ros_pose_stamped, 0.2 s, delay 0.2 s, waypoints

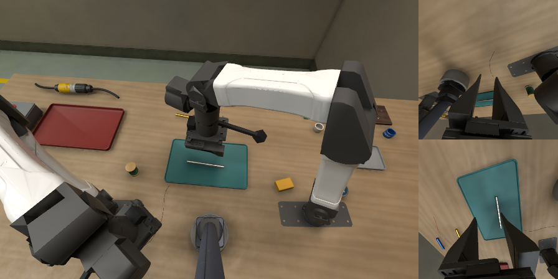R 223 -35 101, 6 0 -100, -99 16 -6, 50. L -37 173 100, 21 -18 -96, 66 75 0, 29. Camera -91 1 631, 54 0 -84, 1 -100 0
right_pose: {position: {x: 0.2229, y: -0.0347, z: 0.1013}, orientation: {x: -0.647, y: 0.762, z: -0.018, w: 0.023}}
right_gripper: {position: 0.0496}
left_pose: {position: {x: -0.0368, y: 0.1729, z: 0.0999}, orientation: {x: 0.348, y: 0.927, z: -0.049, w: 0.129}}
left_gripper: {position: 0.0290}

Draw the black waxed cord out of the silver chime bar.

finished: true
